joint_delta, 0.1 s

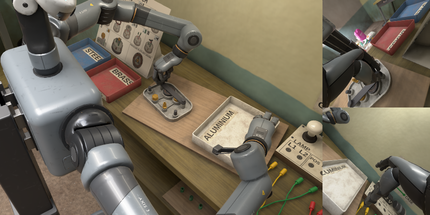R joints -16 85 -3 113 -56 10 127, 540 -288 196, 49 19 -85, 73 45 52, 96, tips 17 -13 122, 29 106 123, 6 107 125, -18 107 121. L joints 75 46 -89 61 -71 105 18, 517 202 71, -1 0 -100, 99 -17 -1, 8, tips 17 -34 123, 24 -58 125, 6 -61 125, -14 -43 56. Torso joints 770. Camera -61 -655 969, 39 58 -72, 84 -54 2

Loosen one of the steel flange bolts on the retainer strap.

R501501499500500500501500t500500500i500500500m500500500r500500500 L498502501501502498503503t500502500i500498500m500498500r500500500
